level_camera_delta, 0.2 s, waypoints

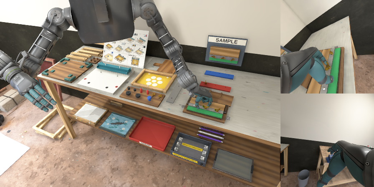R -372 441 561, 52 86 -3, 52 -34 -78, 96, tips 15 -12 123, 21 106 124, 4 106 125, -13 107 122. L 291 815 872, 0 100 -1, -99 0 -13, 28, tips 15 -18 124, 14 -77 125, 7 -44 74, -10 -40 66. Base. Camera 869, -6 62 78, 100 9 0

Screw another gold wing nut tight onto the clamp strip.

R500500500 L496500492500500500501t500500500i501499500m500500500r500500499 B500500500
